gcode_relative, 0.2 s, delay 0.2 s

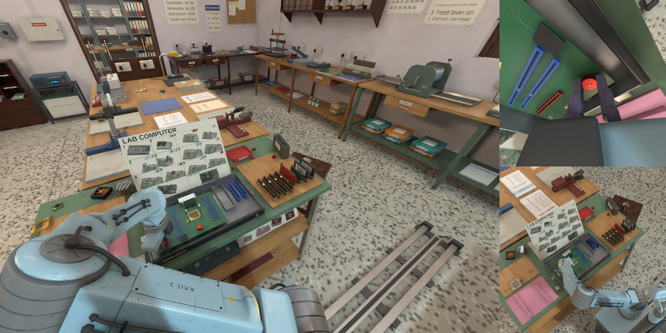R 501 192 31, 1 0 -100, -81 59 -1, 19. Base. Camera 13 140 665, 67 -41 -62, -52 -85 0

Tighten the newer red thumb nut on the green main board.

G91 G1 X0.0 Y0.0 Z0.0 A0.0 B0.0 C0.0 S0.0
